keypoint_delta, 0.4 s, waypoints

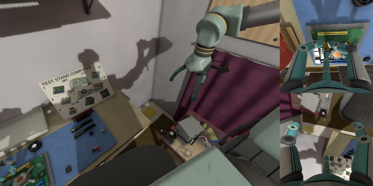R 220 329 374, 0 100 0, -90 0 -43, 142, tips 0 -82 147, 71 41 147, -71 41 147. L -582 610 76, 0 100 0, 37 0 93, 22, tips 0 19 146, 17 -9 147, -17 -9 147. Base. Camera 1474, 0 71 70, 100 0 0

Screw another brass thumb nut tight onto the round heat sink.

R500500500 L499502501477500497524500502t500500500i499500500m501500500 B500500500
